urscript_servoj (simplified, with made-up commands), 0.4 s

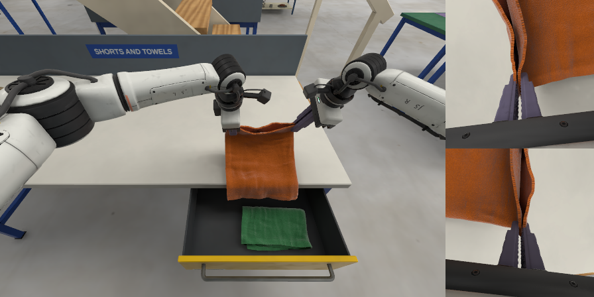R joints 72 47 -71 85 -105 72 -56, 609 -250 930, 34 19 -92, 94 0 34, 5. L joints 86 5 -92 69 -109 73 -24, 597 -36 926, 34 -10 -94, -94 0 -34, 6. Torso joints 388. Base. Head 0 49. Camera 148 0 1353, 65 0 -76, 0 -100 0
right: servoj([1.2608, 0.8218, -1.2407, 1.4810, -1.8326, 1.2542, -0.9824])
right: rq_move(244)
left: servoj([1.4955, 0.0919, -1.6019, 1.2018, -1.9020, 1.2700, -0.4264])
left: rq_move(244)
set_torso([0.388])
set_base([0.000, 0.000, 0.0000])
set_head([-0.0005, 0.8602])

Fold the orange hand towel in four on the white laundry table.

right: servoj([1.2603, 0.8143, -1.2397, 1.4714, -1.8465, 1.2369, -0.9855])
right: rq_move(247)
left: servoj([1.4947, 0.0919, -1.6071, 1.1954, -1.9188, 1.2541, -0.4268])
left: rq_move(255)
set_base([0.000, 0.000, 0.0002])
